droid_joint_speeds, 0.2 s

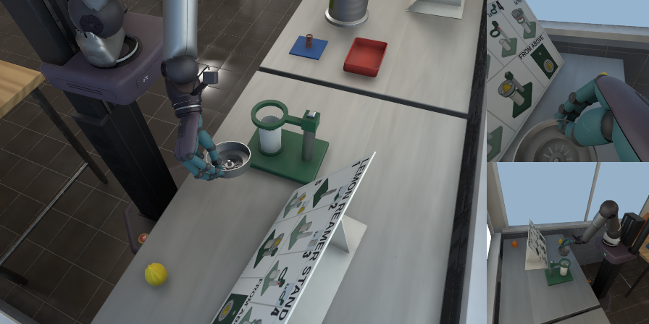R joints -24 46 -38 140 33 -32 80, 409 -180 149, 61 -8 -79, -12 -99 1, 0, tips 14 41 124, 25 50 125, 7 53 125, -9 41 58, -21 40 52. Torso joints 818. Base. Camera 673 -529 760, -29 52 -81, 92 38 -9

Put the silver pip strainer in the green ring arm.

[-1.20, -0.34, -0.82, 0.02, 0.90, 0.63, -0.80, 1.00, 0.005, 0.000, -0.002, 0.000, 0.000, 0.000, 0.000, 0.000, 0.000, -0.004, 0.008, -0.007, 0.000, 0.000, 0.000, 0.000, 0.000, 0.000, 0.00]
